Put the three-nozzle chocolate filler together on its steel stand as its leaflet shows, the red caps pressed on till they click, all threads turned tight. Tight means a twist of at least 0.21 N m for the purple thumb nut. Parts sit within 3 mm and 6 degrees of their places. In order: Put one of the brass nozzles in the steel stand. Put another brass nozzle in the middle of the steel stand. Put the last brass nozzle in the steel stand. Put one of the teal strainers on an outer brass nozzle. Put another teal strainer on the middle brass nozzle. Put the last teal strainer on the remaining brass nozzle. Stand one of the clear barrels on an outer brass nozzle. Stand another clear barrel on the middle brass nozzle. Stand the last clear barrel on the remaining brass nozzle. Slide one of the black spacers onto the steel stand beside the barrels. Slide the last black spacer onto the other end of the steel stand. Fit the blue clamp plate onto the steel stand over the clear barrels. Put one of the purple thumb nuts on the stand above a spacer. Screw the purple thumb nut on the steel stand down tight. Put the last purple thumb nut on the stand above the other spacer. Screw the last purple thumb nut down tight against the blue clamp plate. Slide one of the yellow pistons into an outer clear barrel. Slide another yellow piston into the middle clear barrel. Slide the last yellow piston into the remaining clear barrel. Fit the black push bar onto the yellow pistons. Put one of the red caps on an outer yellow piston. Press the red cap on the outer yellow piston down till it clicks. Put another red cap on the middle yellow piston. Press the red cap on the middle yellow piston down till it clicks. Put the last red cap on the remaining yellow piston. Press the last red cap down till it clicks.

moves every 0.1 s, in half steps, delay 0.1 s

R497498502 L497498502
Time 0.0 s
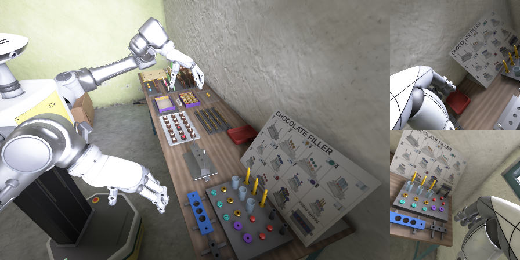C537 R460598321500600500600500496104t509490633i525612635m507613635r489613631e380582263 L485580441500600500400500504104t509510633i525388635m506387635r489387631e427571515

R497494502 L497494502
R498482501e504486502 L497482502e502486499
R498466501e504470502 L498466501e502470499
R497450502e507458503 L497452502e502456496
R495442503e508454504 L497444502e502452496
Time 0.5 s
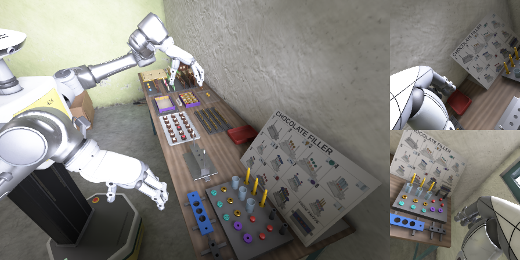C537 R460595321500600500600500496104t509490633i525612635m507613635r489613631e380578263 L485577441500600500400500504104t509510633i525388635m506387635r489387631e427567515

R497442502e508452504 L497444502e502452496
R499448503e507454503 L498448501e502454496
R498456501e504458502 L498456501e502460499
R498456501e504460502 L498456501e502460499
R497456502e504460502 L497458502e502460499
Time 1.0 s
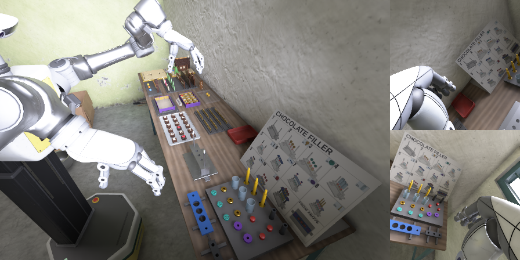C537 R460581321500600500600500496104t509490633i525612635m507613635r489613631e380566263 L485563441500600500400500504104t509510633i525388635m506387635r489387631e427555514

R497454502e507460503 L497454502e502458499
R497460502e504460502 L498460504e502460499
R497472502e503470501 L498474504e501472502
L497490502
hold
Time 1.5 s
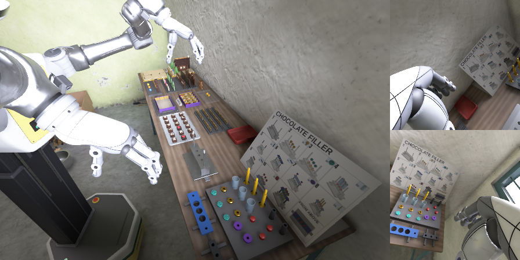C537 R460572321500600500600500496104t509490633i525612635m507613635r489613631e380556263 L485554441500600500400500504104t509510633i525388635m506387635r489387631e427545515

hold
hold
hold
B501499503
B507493513
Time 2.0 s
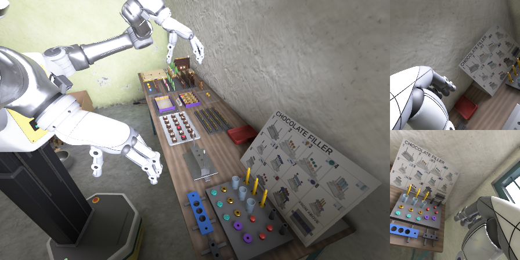C537 R460572321500600500600500496104t509490633i525612635m507613635r489613631e380555263 L485554441500600500400500504104t509510633i525388635m506387635r489387631e427545515

R499498503 B516485529
B527477546
B534471559
B540467567
B541466571
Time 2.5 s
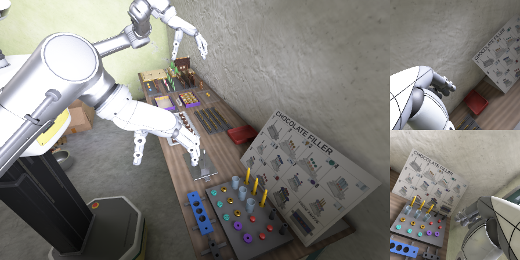C537 R483572331500600500599500511104t509490633i525612635m507613635r489613631e407556263 L491554454500600500401500489104t509510633i525388635m506387635r489387631e423545518

B540467570
B535470563
B529476551
B520483535
B510491517
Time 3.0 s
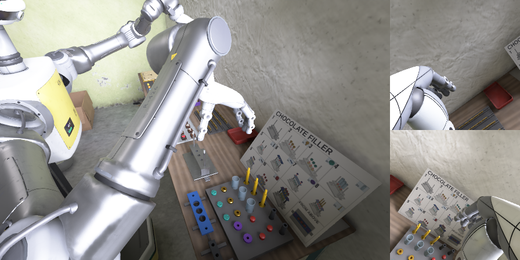C537 R512572352499600500595501531104t509490633i525612635m507613635r489613631e456555271 L495554474500600500405500469104t509510633i525388635m506387635r489387631e415545523

hold
hold
hold
hold
hold
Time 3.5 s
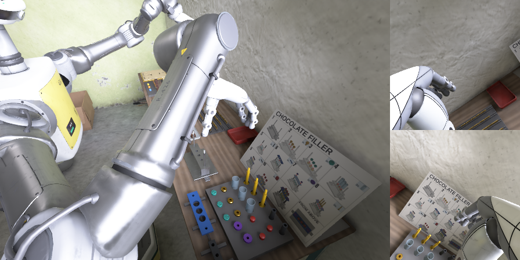C537 R515571355500600500594500533104t509490633i525612635m507613635r489613631e463555272 L494554477500600500406500467104t509510633i525388635m506387635r489387631e414544524

hold
hold
hold
hold
hold
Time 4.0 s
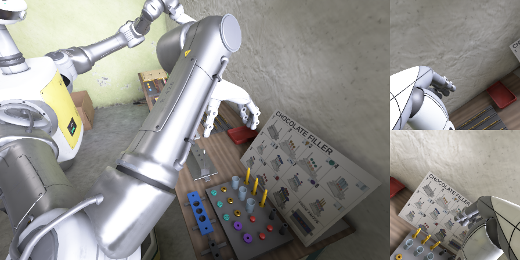C537 R516572355500600500594500533104t509490633i525612635m507613635r489613631e463555272 L495554476500600500406500467104t509510633i525388635m506387635r489387631e414544524

hold
Ri498500500m499486499r500495501
Ri495500500m498458489r499471498
Ri493500500m499440463r499437474
Ri494500499m501452449r501438447
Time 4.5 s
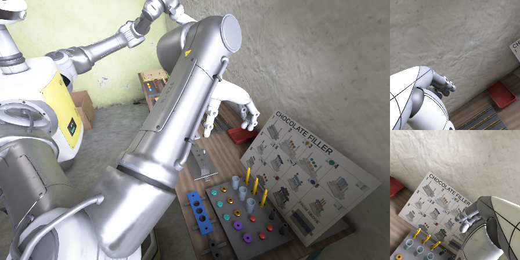C537 R516572355500600500594500533098t509490633i523612635m505595634r488604632e463555273 L496554476500600500406500467104t509510633i525388635m506387635r489387631e414545524

Rm502477458r505465447
Rm501495480
Rm501499494r499499490
Rr500499495
R498504501500502500500t500505501i499500500
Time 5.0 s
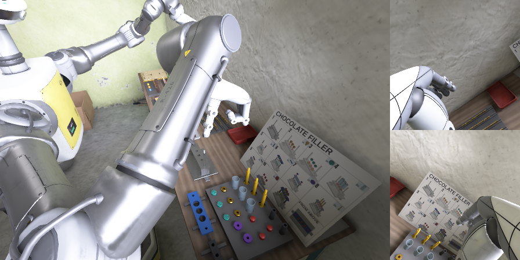C537 R516572355500600500594500533071t509490633i517608636m507547581r489544575e463555273 L495554476500600500406500467104t509510633i525388635m506387635r489387631e414544524

R500518500498510501500t501508501i499497500r500500497 L495498503
R503536498497518499500t502510501i500493500 L494498509
R507550495496524501500t502510500i500491500 L493498512
R507560495496528501500t502509500i500491499 L492500513
R508564494496530501500t502509497i500491496 L491500516
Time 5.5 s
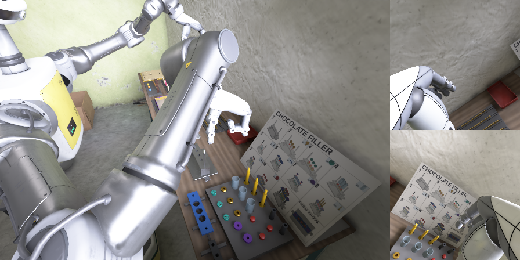C537 R517579355499600499597501523057t510501634i516600636m507547581r489543571e463557273 L495554478500600500406500467104t509510633i525388635m506387635r489387631e413545524

R508564494494530502500t502509494i500490493 L489498520
R509564496494530502500t503510490i500490490 L489498520
R509564496494530499500t502510490i500491491 L489498520
R508564494494530499500t502510494i500491495 L489498522
R508564494494528502500t502509497i501491498 L489498522
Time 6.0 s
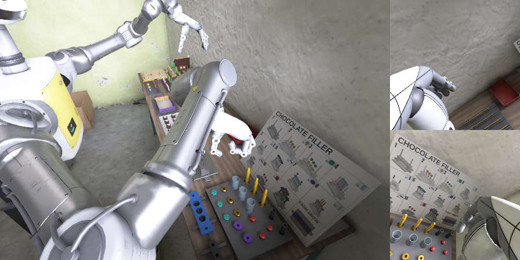C537 R520597353497600495600503493030t514518623i516582624m507547581r489543571e466563276 L493554483500600500406500467104t509510633i525388635m506387635r489387631e410545527

R508564494494530502500i500496500 L488498525
R509566496494530502500t501504500i501497500e518542526 L488498525
R509566496494530499500t499498502i501494498m500500499r500500499 L488498525
R508566494494530499500t499493501i500499500r500501500e516526528 L487498523
R508564494496530501500t500497500r500500501e518502526 L489498522
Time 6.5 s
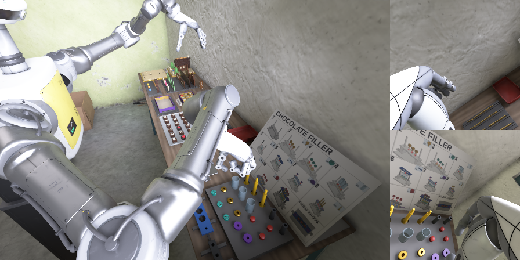C537 R523615351493599492594503467020t515524623i518573623m507547580r489543571e470571282 L491554489500600500406500467104t509510633i525388635m506387635r489387631e406546530

R510564493494528502500t501503499r500500501e520498530 L487498523
R511566495494528502500t501508498i501494498r500500499e522502536 L488498525
R511566495496530501500t501519495i503482493m500500497r500500497e520512537 L490500524
R510566493496530501500t500501500i500501500m500500501r500500499e519510535 L490498521
R509568492494530499500t500497501r500500501e519516538 L489498520
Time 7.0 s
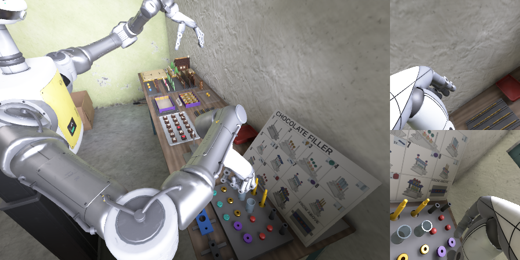C537 R526630350490599490584503446012t516529621i518568621m507547579r489544570e475572289 L489554494500600500406500467104t509510633i525388635m506387635r489387631e401546532

R508568494494530499500e517526539 L490498517
R508568494496528501500e518526544 L491498516
R508566494496526501500e515522540 L493498515
R508558494496522501500 L492498513
R505546497497516499500 L492500510
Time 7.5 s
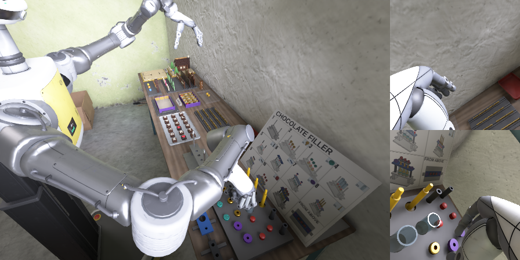C537 R529650348486598488566501425018t516527622i517575623m507547581r489544571e479577298 L488554499500600500406500467104t509510633i525388635m506387635r489387631e398546534

R501530497499510498500 L495498506
R499512498
hold
R500496500500500500500
hold
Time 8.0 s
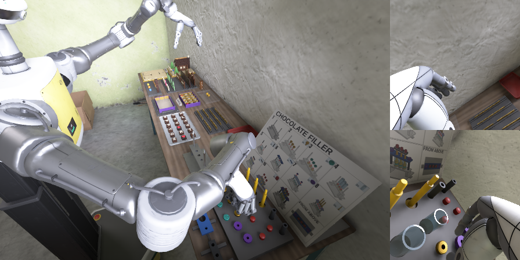C537 R530656347485598488561500421018t516527622i517575623m507547581r489544571e480581301 L487554500500600500406500467104t509510633i525388635m506387635r489387631e397547535

R497498499
hold
hold
L493496497
hold
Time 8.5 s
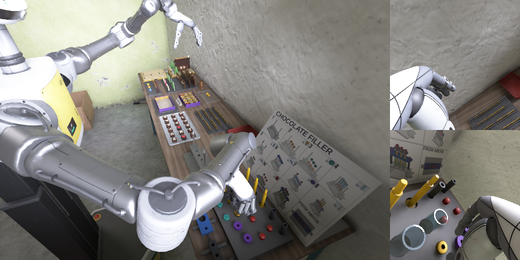C537 R530656347485598488561500421018t516527622i517575623m507547581r489544571e480581301 L487554500500600500406500467104t509510633i525388635m506387635r489387631e397547535

hold
hold
R500506500
R500512500
R499520498
R499524498
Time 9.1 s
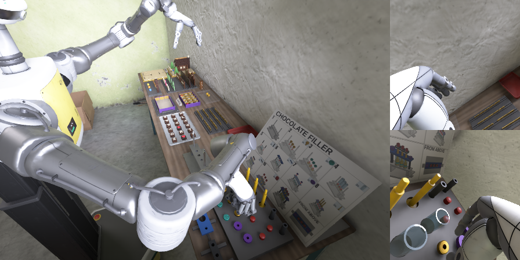C537 R530657348485598488561500421018t516527622i517575623m507547581r489544571e480582301 L487554500500600500406500467104t509510633i525388635m506387635r489387631e397546535

R497524499
R497522499
R497516499
R497510499
hold
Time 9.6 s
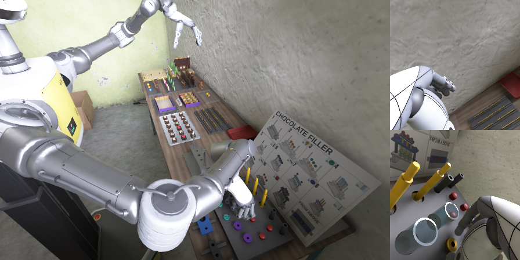C537 R530663347485598488561500421018t516527622i517575623m507547581r489544571e479585303 L487554500500600500406500467104t509510633i525388635m506387635r489387631e397546535

R499500498
Rt500502500i500499500
Rt501505500i501496500
hold
Rt501505500i501496500
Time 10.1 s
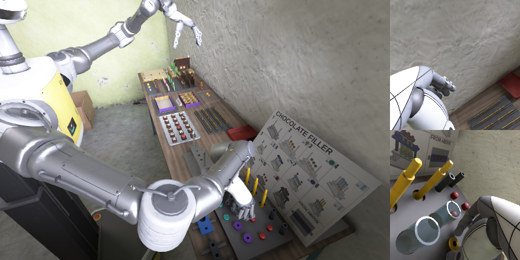C537 R530664347485598488561500421014t516529622i518573623m507547581r489544571e479585303 L487554500500600500406500467104t509510633i525388635m506387635r489387631e397546535

Rt501504500i500496500
Rt501504500i500496500
Rt501504500i500496500
Rt500504500i500496500
Rt500503499i500497499m500500499
Rt500504499i501496498m500500498r500500498
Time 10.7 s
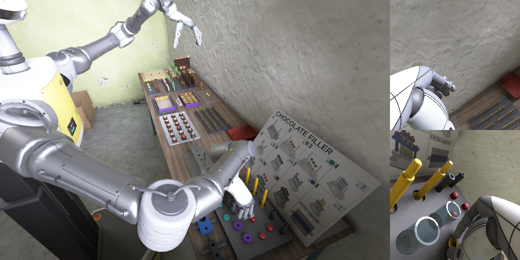C537 R530664347485598488561500421006t517535622i518568624m507547581r489544571e479585303 L487554500500600500406500467104t509510633i525388635m506387635r489387631e397546535

Rt500506498i501494498m500500497r500500497
R497498499m500500497r500500497
R497496499m500500497r500500498
Rt501507498r500501498
R497490499t501508498i501494498m500500498r500501498
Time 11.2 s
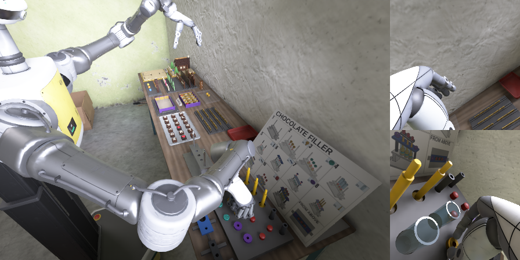C537 R530663347485598488561500421006t517535622i518567624m507547577r489544568e479585303 L487554500500600500406500467104t509510633i525388635m506387635r489387631e397546535

R497472499i501493497m500500498r500501498
R498450501t501509497i502491496m500500498r500500498
R498434501t501510497i502490496m500500498
R496430505500498500500t501511496i502489495m500500498r500500498
R490430517500492500500t501511496i502488495e510448500
